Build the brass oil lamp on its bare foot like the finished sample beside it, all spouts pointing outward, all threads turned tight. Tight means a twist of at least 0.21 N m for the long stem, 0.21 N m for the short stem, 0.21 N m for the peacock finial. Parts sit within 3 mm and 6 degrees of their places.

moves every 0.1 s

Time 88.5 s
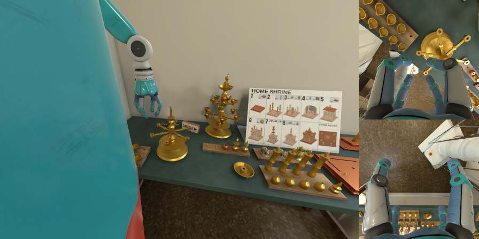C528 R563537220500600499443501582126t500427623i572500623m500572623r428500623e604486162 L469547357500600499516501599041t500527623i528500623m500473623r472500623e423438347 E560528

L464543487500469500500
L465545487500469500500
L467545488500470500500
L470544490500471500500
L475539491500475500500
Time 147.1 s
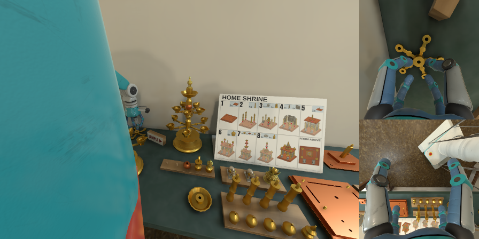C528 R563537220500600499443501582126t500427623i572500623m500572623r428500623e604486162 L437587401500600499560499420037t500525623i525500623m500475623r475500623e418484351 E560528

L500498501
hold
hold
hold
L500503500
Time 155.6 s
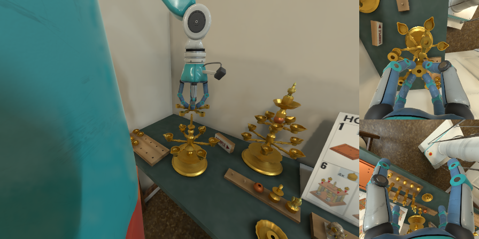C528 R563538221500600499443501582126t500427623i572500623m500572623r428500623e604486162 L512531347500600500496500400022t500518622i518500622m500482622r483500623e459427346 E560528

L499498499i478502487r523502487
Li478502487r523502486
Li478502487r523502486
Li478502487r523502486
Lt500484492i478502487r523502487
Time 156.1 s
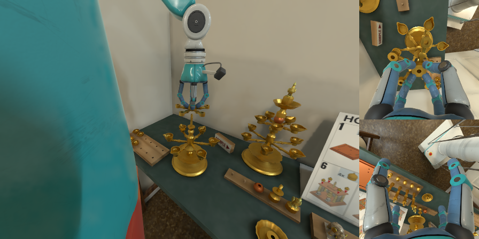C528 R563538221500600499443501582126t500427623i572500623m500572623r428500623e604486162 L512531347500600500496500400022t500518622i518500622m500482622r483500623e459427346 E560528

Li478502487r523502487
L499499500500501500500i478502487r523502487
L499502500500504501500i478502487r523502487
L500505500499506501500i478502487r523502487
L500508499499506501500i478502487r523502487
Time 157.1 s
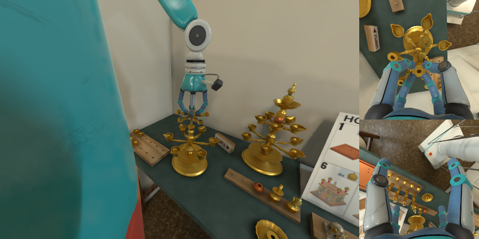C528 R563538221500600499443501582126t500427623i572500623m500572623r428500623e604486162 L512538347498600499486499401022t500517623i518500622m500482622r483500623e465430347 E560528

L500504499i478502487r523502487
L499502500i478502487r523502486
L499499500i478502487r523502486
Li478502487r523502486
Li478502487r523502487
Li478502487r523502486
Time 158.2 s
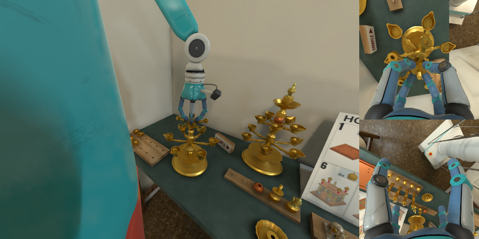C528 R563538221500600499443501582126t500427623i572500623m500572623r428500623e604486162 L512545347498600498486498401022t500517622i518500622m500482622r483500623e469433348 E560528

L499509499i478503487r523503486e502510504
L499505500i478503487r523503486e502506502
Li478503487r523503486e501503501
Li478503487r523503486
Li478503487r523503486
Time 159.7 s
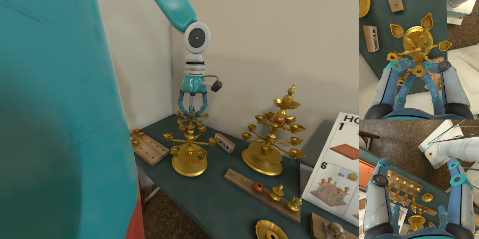C528 R563538221500600499443501582126t500427623i572500623m500572623r428500623e604486162 L511537347498600498486498401022t500517622i518500622m500482622r483500623e463432348 E560528

L499467499i478503487r523503486
L499470499i478503487r523503486
L499477499i478503487r523503486
L500486500i478503487r523503486
L500494500i478503488r523503487
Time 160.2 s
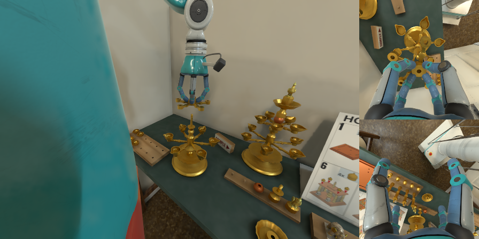C528 R563538221500600499443501582126t500427623i572500623m500572623r428500623e604486162 L511526347498600498486498401022t500517622i518500622m500482622r483500623e455428347 E560528

L500497500i478503488r523503487
Li478503487r523503486
Li478503487r523503486
L497497501i478503487r523503487
L494494503i478503487r523503487
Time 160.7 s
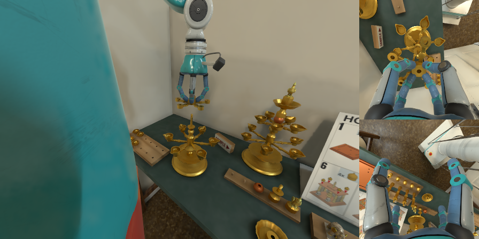C528 R563538221500600499443501582126t500427623i572500623m500572623r428500623e604486162 L511525347498600498486498401022t500517622i518500622m500482622r483500623e454428347 E560528

L487491507i478503487r523503487
L479487512i478503487r523503486
L473486516i478503487r523503486
L468488518i478503487r523503486
L468491519i478503487r523503487
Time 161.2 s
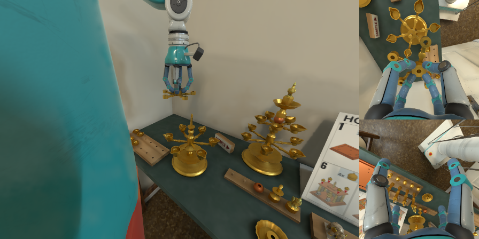C528 R563538221500600499443501582126t500427623i572500623m500572623r428500623e604486162 L498520355499600498486497401022t500517622i518500622m500482622r483500623e436433349 E560528

L470493518i478503487r523503487
L475494514i478503488r523503487
L483495509i478503487r523503486
L491496505i478503488r523503487
Li478503488r523503487
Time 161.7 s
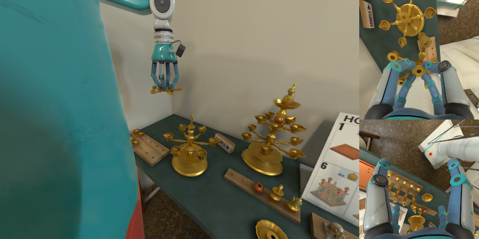C528 R563538221500600499443501582126t500427623i572500623m500572623r428500623e605486162 L488519361499600498486497401022t500517622i518500622m500482622r483500623e420449350 E560528

L499498500i478503488r523503487
Li478503488r523503487
Li478503488r523503487
Li478503488r523503487
Li478503488r523503487
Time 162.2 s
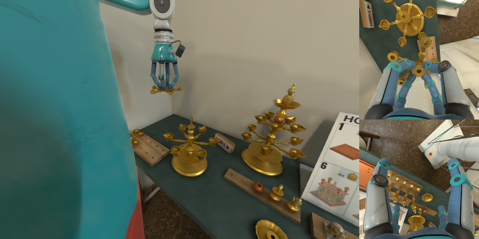C528 R563538221500600499443501582126t500427623i572500623m500572623r428500623e604486162 L488519361498600498486498401022t500517622i518500622m500482622r483500623e419449350 E560528

L500498499i478503488r523503487
L500499499500499500500i478503488r523503487
L500499499i478503488r523503487
L501499499500499500500i478503488r523503487e501501501
L502499499500498500500i478503488r523503487e502503502
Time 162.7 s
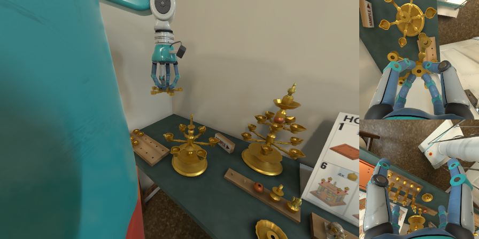C528 R563538221500600499443501582126t500427623i572500623m500572623r428500623e604486162 L489519361498600498487497401022t500517622i518500622m500482622r483500623e420449350 E560528

L503499498i478503488r523503487e502502502
L503499498500499500500i478503488r523503487e503498501
L503499497500499500500i478504488r523503487e505496501
L502500497500499500500i478504488r523504487e505496501
L502499498i478504488r523504487e503498501
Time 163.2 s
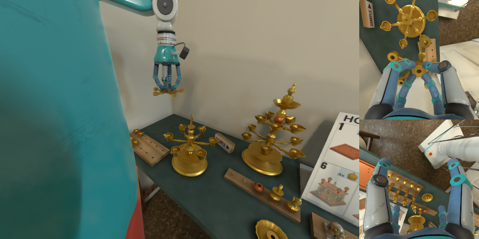C528 R563538221500600499443501582126t500427623i572500623m500572623r428500623e604486162 L490520360498600497489497401022t500517622i518500622m500482622r483500623e422448350 E560528

L503499498500499500500i478504488r523504487e499508503
L505500497500498500500i478504488r523504487e498520506
L508501495i478504488r523504487
L511501493500499500500i478504488r523504487e507525509
L513500492i478504488r523504487e509514507
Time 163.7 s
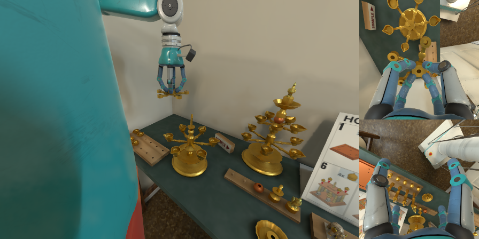C528 R563538221500600499443501582126t500427623i572500623m500572623r428500623e604486162 L494521358498600497492497400022t500517622i518500622m500482622r483500623e423458354 E560528

L513499491i478504488r523504487e511507506
L513499491i478504488r523504487e512503506
L513498491i478504488r523504487e513501506
L513498491500501499500i478504488m500520489r523504487e513500505
L513497491500502499500i478504488r523504487e513497504
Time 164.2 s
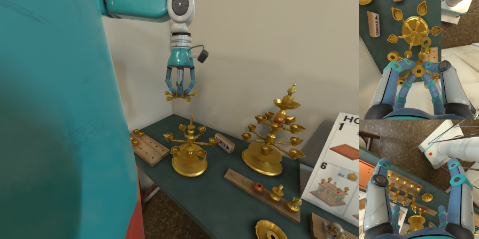C528 R563538221500600499443501582126t500427623i572500623m500572623r428500623e604486162 L502522353498600498490497400022t500517622i518500622m500482622r483500623e430460357 E560528

L512496492500502500500i478504488r523504487e513496504
L511495492500502500500i478504488r523504487e513496504
L510494492i478504488r523504487e512494503
L509494493500501500500i478504488r523504487e512492502
L507494494500502500500i478504488r523504487e509493501
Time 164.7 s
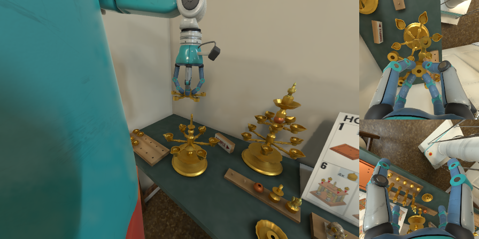C528 R563538221500600499443501582126t500427623i572500623m500572623r428500623e604486162 L508520349498600498487498401022t500517622i518500622m500482622r483500623e437457359 E560528

L507494495i478504488r523504487e508494501
L505495495i478504488r523504487e506495501
L504495496500501500500i478504488r523504487e505495501
L504495497i478504488r523504487e506493500
L503495497500501500500i478504488r523504487
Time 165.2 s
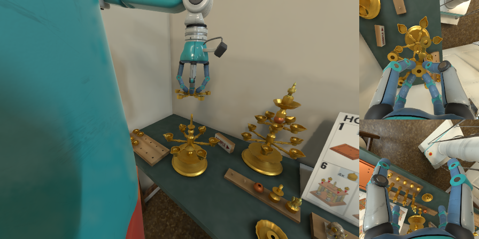C528 R563538221500600499443501582126t500427623i572500623m500572623r428500623e604486162 L511518347498600498485498401022t500517622i518500622m500482622r483500623e441454360 E560528

L502495498i478504488r523504487
Li478504488r523504487
Li478504488r523504487
Li478504488r523504487
Li478504488r523504487
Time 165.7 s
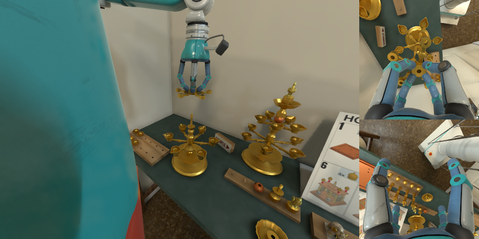C528 R563537221500600499443501582126t500427623i572500623m500572623r428500623e604486162 L512517346498600498485498401022t500517622i518500622m500482622r483500623e442453360 E560528

Li478504488r523504487
Li478504488r523504487
L499501499i478504488r523504487
L500506499i478504488r523504487
L500514499i478504488r523504487
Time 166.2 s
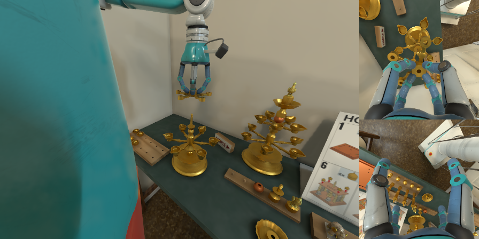C528 R563537221500600499443501582126t500427623i572500623m500572623r428500623e604486162 L512520346498600498485498401022t500517622i518500622m500482622r483500623e442454360 E560528

L499523499500500499500i478504488r523504487
L499526499i478504488r523504487
L499520499i478504488r523504487
L500511500i478504488r523504487
Li478504488r523504487
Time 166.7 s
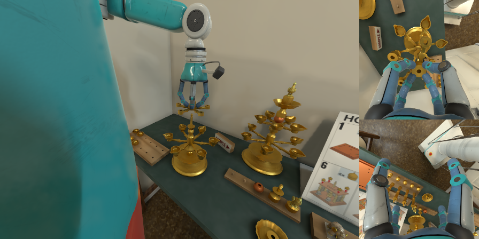C528 R563537221500600499443501582126t500427623i572500623m500572623r428500623e604486162 L512531346498600498485498401022t500517622i518500622m500482622r483500623e444459361 E560528

Li478504488r523504487
L499498499i478504488r523504487
Lt500483490i478504487r523504487
L499499499i478504487r523504487
L499501499i478504488r523504487e502498500
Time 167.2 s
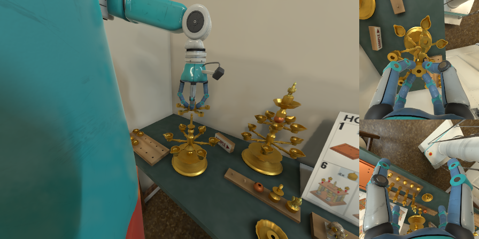C528 R563537221500600499443501582126t500427623i572500623m500572623r428500623e604486162 L512531346498600498485498401021t500517622i518500622m500482622r483500623e444459361 E560528

L499505499i478504488r523504487
L500507500i478504488r523504487
L499509500i478504488r523504487
L499507499i478504488r523504487
L499506499i478504488r523504487
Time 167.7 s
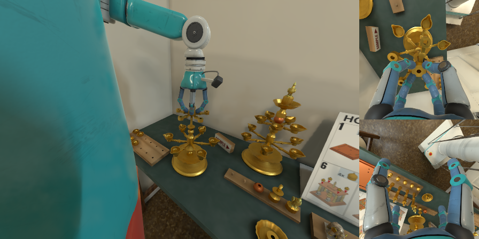C528 R563538221500600499443501582126t500427623i572500623m500572623r428500623e604486162 L512537346498600498485498401021t500517622i518500622m500482622r483500623e445460361 E560528

L499507499i478504488r523504487
L499506500i478504488r523504487
L500504500t500484491i478504488r523504487
L500502499i478504488r523504487
Li478504488r523504487
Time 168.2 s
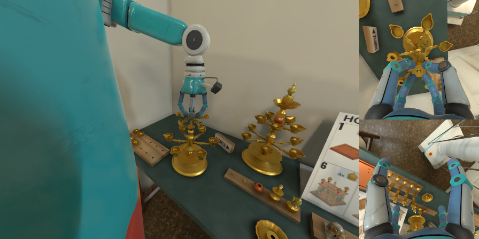C528 R563538221500600499443501582126t500427623i572500623m500572623r428500623e604486162 L512540346498600498485498401021t500517622i518500622m500482622r483500623e445462361 E560528

Li478504488r523504487
Li478504488r523504487
Li478504488r523504487
L499499500i478504488r523504487
L499502500i478504488r523504487
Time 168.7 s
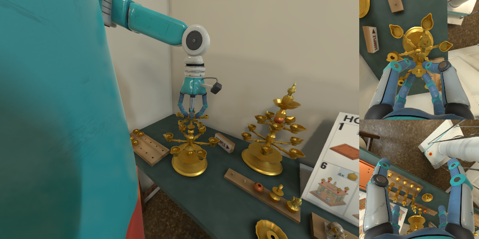C528 R563538221500600499443501582126t500427623i572500623m500572623r428500623e604486162 L512540346498600498485498401021t500517622i518500622m500482622r483500623e445462361 E560528

L499507499501501500500i478504488r523504487
L500512499i478504488r523504487
L500513499i478504488r523504487
L499511500i478504488r523504487
L499508499i478504488r523504487
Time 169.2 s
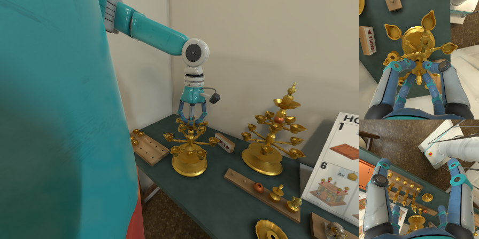C528 R563538221500600499443501582126t500427623i572500623m500572623r428500623e604486162 L512547346498600499484498401021t500517622i518500622m500482622r483500623e447466362 E560528

L499504499i478504488r523504487
Li478504488r523504487
L500499500i478504488r523504487
Li478504488r523504487
Li478504488r523504487
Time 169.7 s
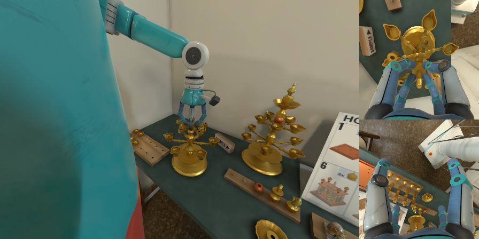C528 R563538221500600499443501582126t500427623i572500623m500572623r428500623e604486162 L512548346498600499484498401021t500517622i518500622m500482622r483500623e447467362 E560528

Li478504488r523504487
L499499499t500491496i487502494m500512495r513502494
L499499499500499500500t500499500i499500500m500501500r501500500
Lt500501500i501500500m500499500r499500500
L499499500500500500500t500503500i502500500m500498500r498500500
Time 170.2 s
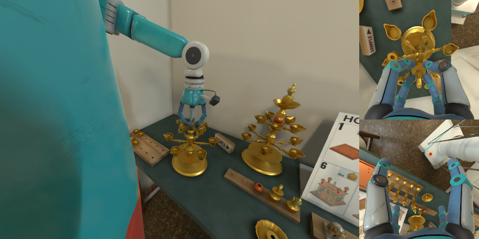C528 R563538221500600499443501582126t500427623i572500623m500572623r428500623e604486162 L512548346498600499485498401025t500519623i519500623m500480623r481500623e447467362 E560528

L499498500500501500500t500504499i503500499m500497499r497500499
L499495499t500506500i506500500m500495500r493500500
L499489499i506500500m500494500
L500480500m500496501
L500472499t500502500i502500500r498500500
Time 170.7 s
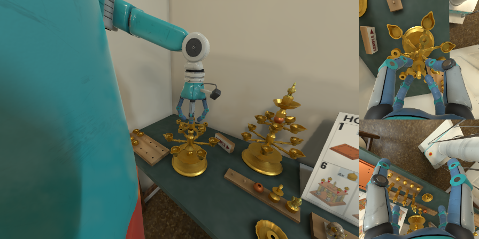C528 R563538221500600499443501582126t500427623i572500623m500572623r428500623e604486162 L512542346498600499484498401037t500525623i526500623m500474623r474500623e446465362 E560528

L501466496
L508470489
L518485477500498500500
L529502469500496500500e535513505
L535516467500496500500
